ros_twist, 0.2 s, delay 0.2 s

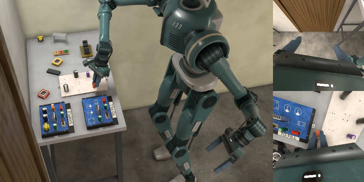R 459 -126 889, 31 12 -94, 37 -93 0, 11. L 174 559 1016, 75 -3 -66, -24 -94 -23, 110. Base. Camera 760 1230 2300, -25 -64 -73, -93 36 0

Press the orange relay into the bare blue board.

right_twist: {linear: {x: 0.029, y: 0.095, z: -0.004}, angular: {x: -0.04, y: -0.02, z: 1.41}}
right_gripper: {position: 0.000}
left_twist: {linear: {x: 0.000, y: 0.000, z: 0.000}, angular: {x: 0.00, y: 0.00, z: 0.00}}
left_gripper: {position: 0.110}
cmd_vel: {linear: {x: 0.000, y: 0.000}, angular: {z: 0.00}}
